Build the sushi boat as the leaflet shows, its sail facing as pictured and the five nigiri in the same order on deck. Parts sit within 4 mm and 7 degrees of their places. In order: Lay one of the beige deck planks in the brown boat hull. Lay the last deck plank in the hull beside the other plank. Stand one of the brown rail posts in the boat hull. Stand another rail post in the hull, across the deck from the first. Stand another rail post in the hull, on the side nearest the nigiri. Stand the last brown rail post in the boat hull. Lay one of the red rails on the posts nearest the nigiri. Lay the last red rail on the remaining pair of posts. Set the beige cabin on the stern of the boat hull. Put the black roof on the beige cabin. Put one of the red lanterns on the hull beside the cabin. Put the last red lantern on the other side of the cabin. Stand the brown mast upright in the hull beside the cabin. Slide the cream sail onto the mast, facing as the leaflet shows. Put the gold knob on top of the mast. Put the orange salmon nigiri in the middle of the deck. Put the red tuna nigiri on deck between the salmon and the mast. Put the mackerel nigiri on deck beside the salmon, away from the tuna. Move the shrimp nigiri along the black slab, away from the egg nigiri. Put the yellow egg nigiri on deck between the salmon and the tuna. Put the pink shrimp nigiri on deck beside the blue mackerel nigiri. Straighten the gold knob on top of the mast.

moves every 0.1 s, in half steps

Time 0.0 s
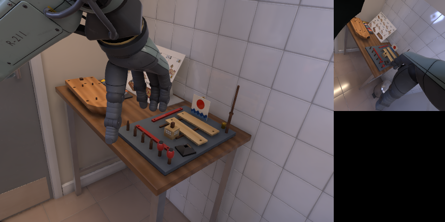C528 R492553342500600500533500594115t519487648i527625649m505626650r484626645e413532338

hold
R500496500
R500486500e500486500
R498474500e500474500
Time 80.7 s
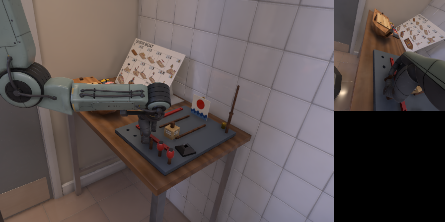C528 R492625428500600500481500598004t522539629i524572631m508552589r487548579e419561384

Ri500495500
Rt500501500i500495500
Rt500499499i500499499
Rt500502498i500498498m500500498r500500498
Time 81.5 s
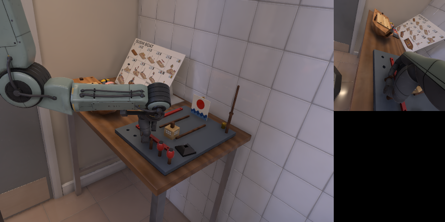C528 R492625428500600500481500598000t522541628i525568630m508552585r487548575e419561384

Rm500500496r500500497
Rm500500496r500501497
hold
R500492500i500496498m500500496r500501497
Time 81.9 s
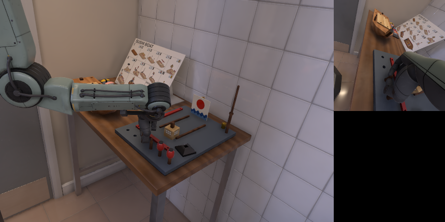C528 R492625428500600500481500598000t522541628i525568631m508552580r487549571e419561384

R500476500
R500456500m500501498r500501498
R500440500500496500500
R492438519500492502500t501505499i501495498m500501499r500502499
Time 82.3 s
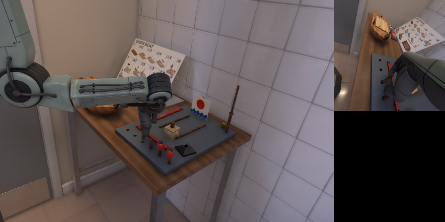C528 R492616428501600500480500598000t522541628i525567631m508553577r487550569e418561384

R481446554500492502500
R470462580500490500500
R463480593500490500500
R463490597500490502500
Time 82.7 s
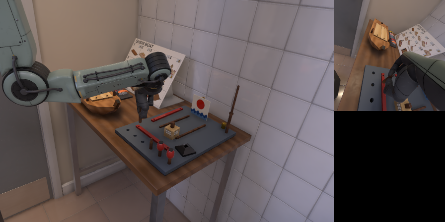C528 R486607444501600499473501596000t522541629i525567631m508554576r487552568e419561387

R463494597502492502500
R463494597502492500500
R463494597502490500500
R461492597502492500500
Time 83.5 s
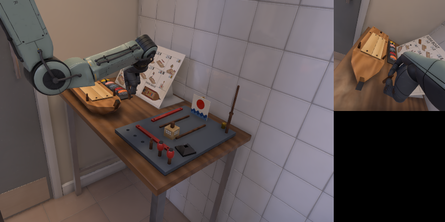C528 R469604486501600499460501591000t522541629i525567631m508554576r487552568e425558401

R447492589502492500500
R445492589502492500500
R439492587502490500500
R438492582502490500500
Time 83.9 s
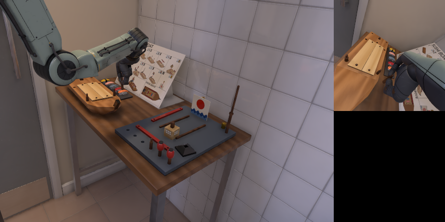C528 R456602506501600499453501588000t522541629i525567631m508554576r487552568e427555412

R434492578502492500500
R430492578502492500500
R426492575502490502500
R427490571502492502500
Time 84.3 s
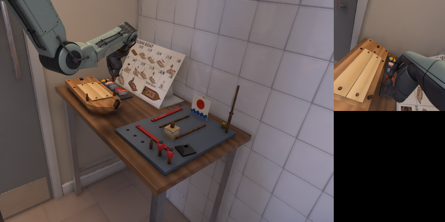C528 R441600524500600499447501585000t522541629i525567631m508554576r487552568e426551423

R425490571502492500500
R425494571502490500500
R425500569502490500500
R438522556502490500500
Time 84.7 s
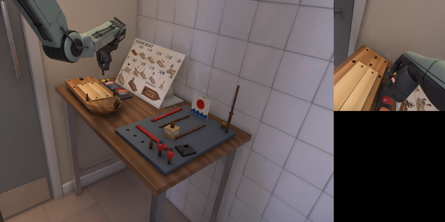C528 R424599539500600499441501581000t522541629i525567631m508554576r487552568e422545436

R465552535502492500500
R487562515502494502500
R498550502
R502530498
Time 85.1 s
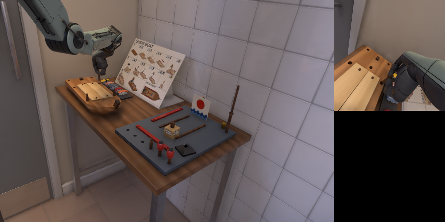C528 R419610544500600499437501578000t522541629i525567631m508554576r487552568e422541442

R502512498
hold
R500502500
hold
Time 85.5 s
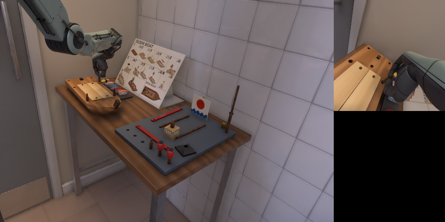C528 R419611544500600500438500578000t522541629i525567631m508554576r487552568e422542441

hold
hold
R500502500500500504500
R502506500497500510500
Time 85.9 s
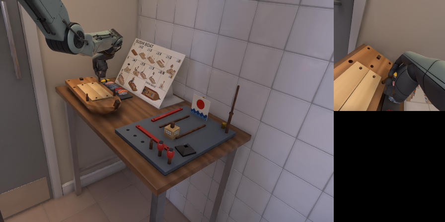C528 R419612544497600499438499578000t522541629i525567631m508554576r487552568e422541442

R502508500
R502508500
R500510500
R498510500
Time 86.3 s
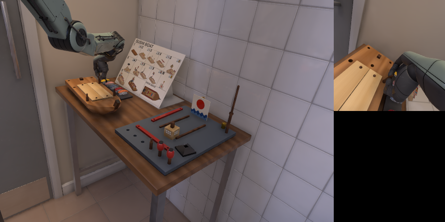C528 R419614545495600499438498578000t522541629i525567631m508554576r487552568e423540443

R498512498
R500518498
R502516500
R502510500
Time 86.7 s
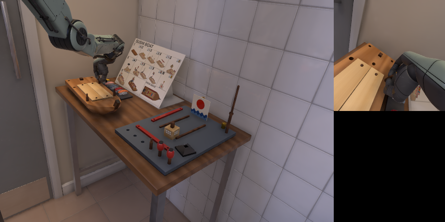C528 R419617544495600498438498578000t522541629i525567631m508554576r487552568e424539444

R500508500
R500506500
R500504500
hold
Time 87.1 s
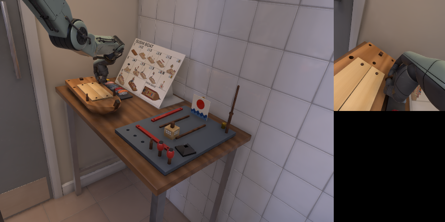C528 R419619544495600499438498578000t522541629i525567631m508554576r487552568e424539445

hold
hold
Rt501502499i500498499
Rt500501500i500499500
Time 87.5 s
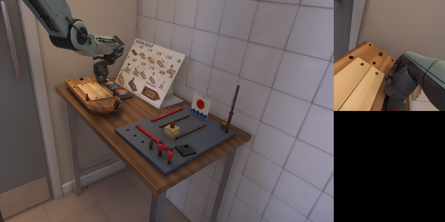C528 R419619544495600499438498578001t522541629i524567631m508554576r487552568e424539445

Rt500499500i500501500
hold
Rt500499500i500501500
Rt500499500i500501500
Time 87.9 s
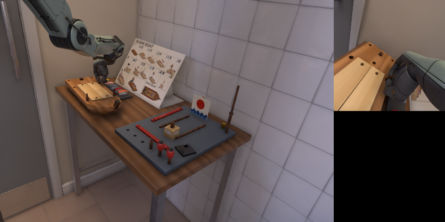C528 R419619544495600499438498578003t522539629i524569631m508554576r487552568e424539445

Rt500495500i499505499m500500501r500500501
Rt500494499i499508499m500499506r500498505
Rt500497500i499506500m500500507r500497508
Rt501500500m500500507r500498508
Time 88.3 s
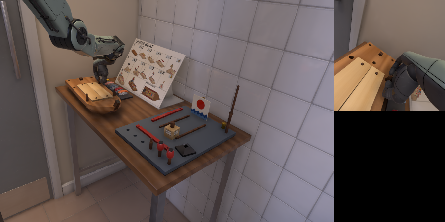C528 R419619544495600499438498578011t522535629i523576631m508553582r487549574e424539445

Rt500502500m499500507r500499506
Rm499499506
R500490500t500501500m500500503r500500502
R500474500m500500502r500500501
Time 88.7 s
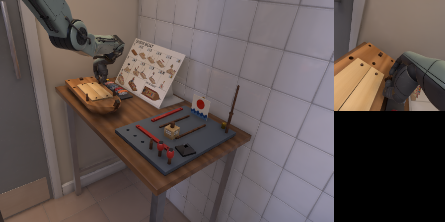C528 R419617545495600499438498578009t522536629i523577631m508552588r487549579e424539444

R500460498t500499500
R500450498
R503444492500504500500
R512436481500510500500
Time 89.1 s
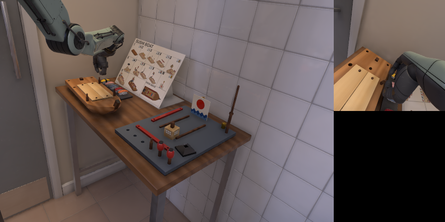C528 R420605543496600499440498580010t522535629i523577631m508552589r487549579e423542441

R524442462498512500500
R542468438498514500500
R556492417500514500500
R559502409500514500500
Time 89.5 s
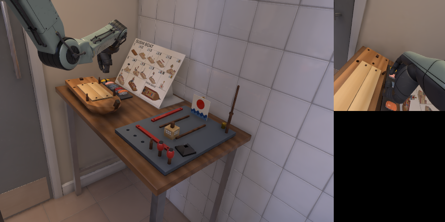C528 R429599529496600500448498586010t522535629i523577631m508552589r487549579e423550427

R559504409498514500500
R559504409498512500500
R559504409498512500500
R559506409498514498500
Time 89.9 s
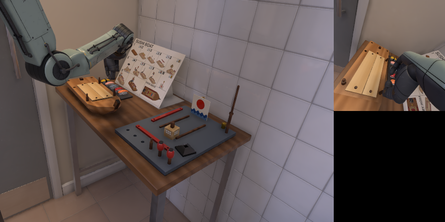C528 R442599508496600501458498591010t522535629i523577631m508552589r487549579e422557410

R561506409498514498500
R561504409498512500500
R561504411498512500500
R559506409496514498500
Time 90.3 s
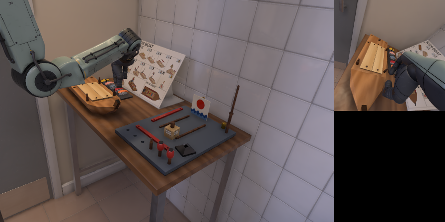C528 R455600488497600501467498594010t522535629i523577631m508552589r487549579e419560397

R559506409496514498500
R559504409498512500500
R561504411498512498500
R561504409498514498500
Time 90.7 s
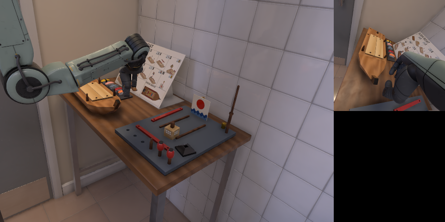C528 R468600468498600501477498597010t522535629i523577631m508552589r487549579e415561389

R561504409498514500500
R559506409496514500500
R559504411496514498500
R561504411498512498500
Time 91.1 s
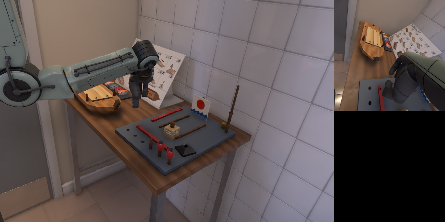C528 R481601448498600501487499599010t522535629i523577631m508552589r487549579e414561386

R561504409498512498500
R561504409496514498500
R561506411496514500500
R561512411498514500500
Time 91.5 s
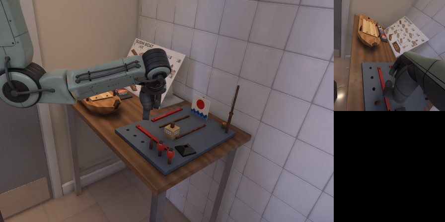C528 R494601428499600501498499600010t522535629i523577631m508552589r487549579e417561384

R552526423498514498500
R535552449498514498500
R519566474496512498500
R505556490
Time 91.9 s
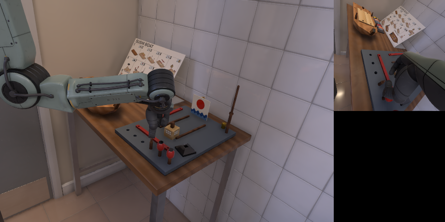C528 R501612418500600500507500600010t522535629i523577631m508552589r487549579e419561383

R500536498
R502516500
R500506500500500500500
hold
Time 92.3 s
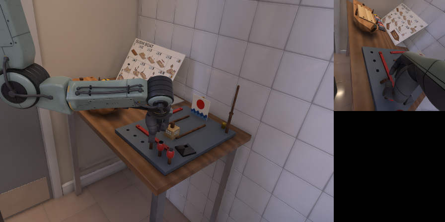C528 R501616418500600500507500600010t522535629i523577631m508552589r487549579e418561383

R500500500
hold
hold
R502512500
R502524500
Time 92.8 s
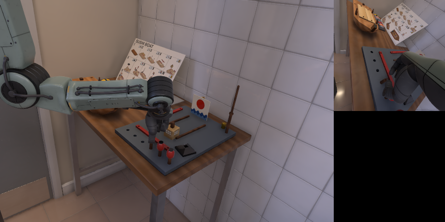C528 R501617418500600500507500600010t522535629i523577631m508552589r487549579e418561383

R500528502
R500526502
R500522500
R500518500
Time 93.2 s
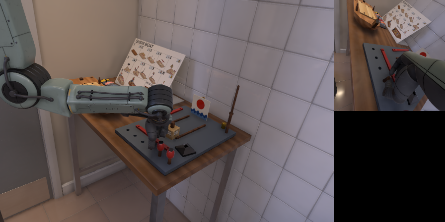C528 R501623419500600500507500600010t522535629i523577631m508552589r487549579e419561383

R500512500
R500506500
R498504500
hold
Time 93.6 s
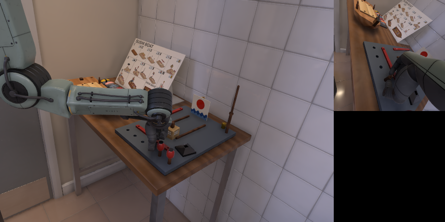C528 R501625419500600500507500600010t522535629i523577631m508552589r487549579e419561383

R500500500
Rt500502500i500498500
Rt501505500i501494500
hold
Rt500503500i501494500
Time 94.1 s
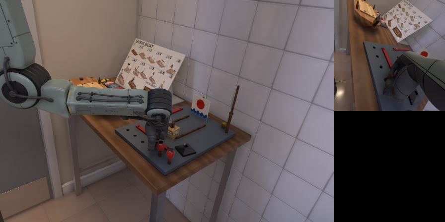C528 R501625419500600500507500600004t523539629i524572631m508552589r487549579e419561383

Ri501494500
Rt500501500i501494500
Rt500499500i500499499
Rt500502498i500498497m500500498r500500499
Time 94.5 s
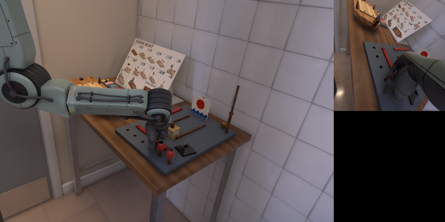C528 R501625419500600500507500600002t522539629i525567632m508552589r487549579e419561383

Rt500504497i500497497m500500496r500500496
hold
Rt501504499i501496499m500500496r500500496
Rm500500496r500500497
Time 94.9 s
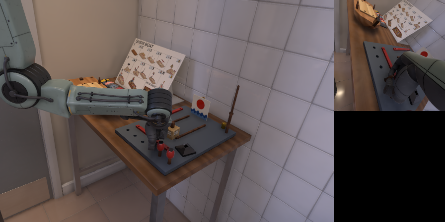C528 R501625419500600500507500600000t522541628i525567630m508552585r487549575e419561383

Rm500500496r500500497
R500496500m500500496r500501497
R500482500
R500464500m500500496r500501497
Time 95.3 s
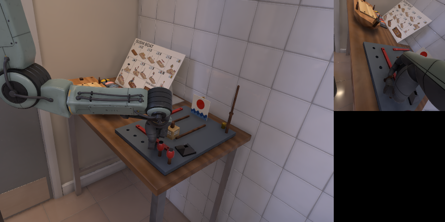C528 R501623419500600500507500600000t522541628i525567631m508553580r487549571e418561383

R500442500500498500500
R498424500500496500500m500501497r500501497
R491410509500492500500
R478406520500490500500
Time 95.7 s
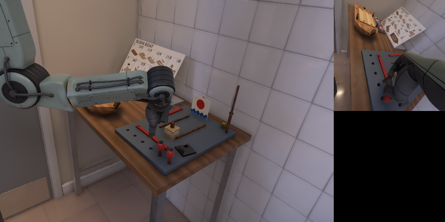C528 R500607419501600500504500600000t522541628i525567631m508553576r487551568e419561383

R456426542500490502500
R436454564500490502500
R422476575500490502500
R418490577502492502500
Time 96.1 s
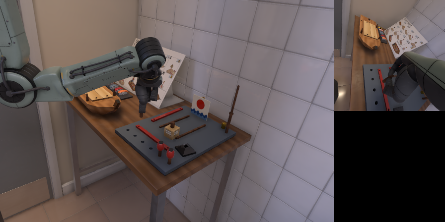C528 R487595432501600499496501600001t522541628i525567631m508554576r487551568e413561384

R418496577502492502500
R418498577502492500500
R420498577502492500500
R418498577502492502500
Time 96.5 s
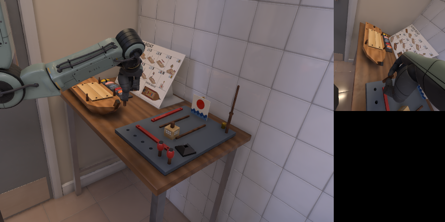C528 R469594449501600499490501600001t522541628i525567631m508554576r487551568e405561381

R418498577502492502500
R418498579504492502500
R418498579504490500500
R418498577504492500500
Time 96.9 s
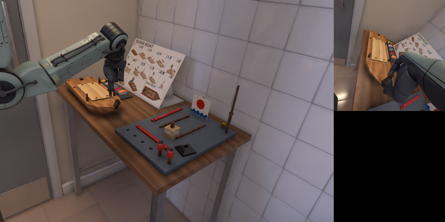C528 R451593466501600499484501599001t523541628i525567631m508554576r487551568e404561379

R420496579502492502500
R420496579502492502500
R418498579502492502500
R418498579504492502500
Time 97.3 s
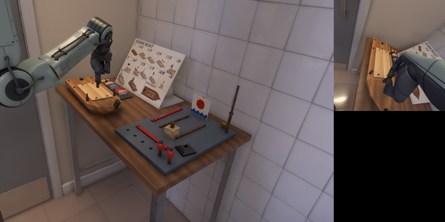C528 R434592483501600499478501598001t523541628i525567631m508554576r487551568e408561383

R418498577504492500500
R418496577502490500500
R418496579502490502500
R420496579502492502500
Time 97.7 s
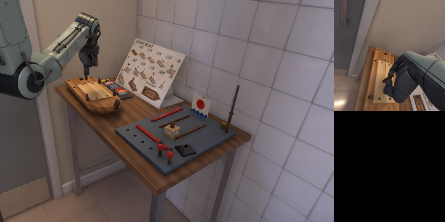C528 R416592501501600499471501596001t523541628i525567631m508554576r487551568e410561394

R420498579502492502500
R418502577502492502500
R423520573502490500500
R432540564502490500500
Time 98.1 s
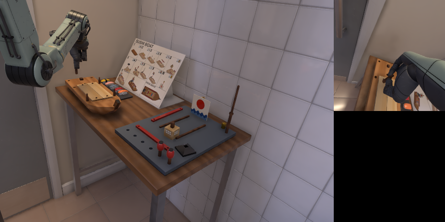C528 R398593517501600499465501594000t523541628i525567631m508554576r487551568e409558409

R458566540502492502500
R485582515502492502500
R498570502
R502546498
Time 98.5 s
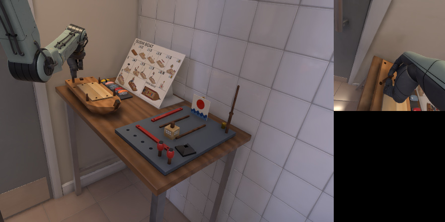C528 R393608523500600499460501592000t523541628i525567631m508554576r487551568e408557412

R502524498
R500510500
hold
hold
